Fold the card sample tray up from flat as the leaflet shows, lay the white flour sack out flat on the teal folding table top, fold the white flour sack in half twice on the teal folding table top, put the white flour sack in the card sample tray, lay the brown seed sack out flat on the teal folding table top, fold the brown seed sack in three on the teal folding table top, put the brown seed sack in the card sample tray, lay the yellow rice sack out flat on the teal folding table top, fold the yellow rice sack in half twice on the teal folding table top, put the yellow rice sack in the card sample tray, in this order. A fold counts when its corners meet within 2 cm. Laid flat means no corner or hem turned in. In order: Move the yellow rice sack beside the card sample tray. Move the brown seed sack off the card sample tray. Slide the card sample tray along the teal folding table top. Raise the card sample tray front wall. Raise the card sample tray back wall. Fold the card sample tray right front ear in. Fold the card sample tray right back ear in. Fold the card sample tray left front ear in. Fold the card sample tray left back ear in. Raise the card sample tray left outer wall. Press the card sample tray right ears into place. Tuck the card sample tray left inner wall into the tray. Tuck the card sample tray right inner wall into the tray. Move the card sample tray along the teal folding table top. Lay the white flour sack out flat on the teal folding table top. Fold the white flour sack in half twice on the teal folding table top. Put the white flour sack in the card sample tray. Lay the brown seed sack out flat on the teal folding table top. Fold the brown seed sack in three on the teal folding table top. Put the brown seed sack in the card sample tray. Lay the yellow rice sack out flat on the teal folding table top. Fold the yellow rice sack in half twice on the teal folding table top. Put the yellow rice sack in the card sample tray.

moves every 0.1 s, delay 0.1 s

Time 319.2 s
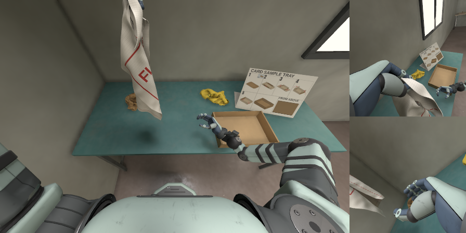C555 R532629333403476498498500600040t513513604i518565605m503566605r489566602e606594281 L475519341550582473452500412000t512464603i518460605m503462605r490462603e419512269 E500555

Le497499496
L500500498500500499500
Le499499497
hold
L499499498
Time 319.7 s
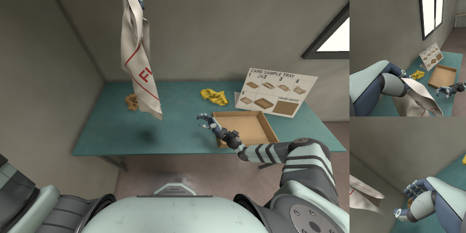C555 R532628333403476498498500600040t513513604i518565605m503566605r489566602e606594281 L475519341550582473452500412000t512464603i518460605m503462605r490462603e418511267 E500555

Le504498500
hold
L499500497503504500500
L500499497513511501500e502500503
L500498497521516502500
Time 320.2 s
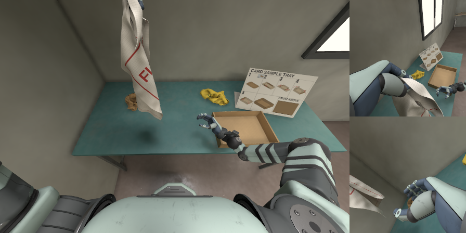C555 R532628333403476498498500600040t513513604i518565605m503566605r489566602e606594281 L475519340550583473450502413000t512464603i518460605m503462605r490462603e418510266 E500555

L500498495523519502500
L500499495524520502500
L500500496524519503500
L500499497522520502500
L500499497519523501500
